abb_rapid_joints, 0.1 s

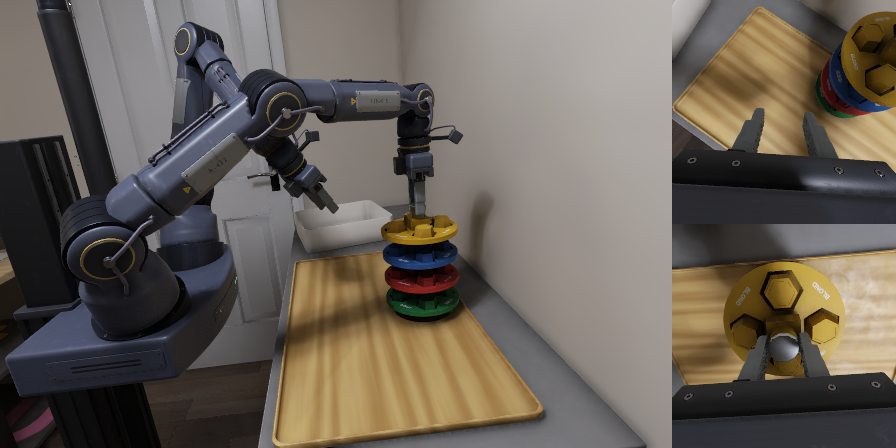R joints -26 67 1 37 -19 86 30, 610 39 1057, 0 0 -100, 1 -100 0, 35. L joints -41 21 -6 125 -66 52 -69, 411 125 1061, 50 29 -82, 50 -86 0, 44. Torso joints 579. Base. Camera 406 -795 1289, 2 96 -29, 99 -6 -10
T_ROB_R: MoveAbsJ [-26.4,66.6,1.3,37.2,-19.1,85.7,29.6], vmax, fine, tool0;
T_ROB_R: g_MoveTo 34.5;
T_ROB_L: MoveAbsJ [-40.7,20.6,-5.6,125.2,-65.9,51.7,-68.8], vmax, fine, tool0;
T_ROB_L: g_MoveTo 44.4;
Set_torso [579.1];
Set_base [0.0,0.0,0.0];

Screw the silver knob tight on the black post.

T_ROB_R: MoveAbsJ [-27.0,67.0,-1.0,37.0,-17.1,85.3,55.4], vmax, fine, tool0;
T_ROB_R: g_MoveTo 26.4;
T_ROB_L: MoveAbsJ [-40.6,20.6,-5.6,125.1,-65.8,51.8,-69.0], vmax, fine, tool0;
Set_base [0.1,0.0,0.0];
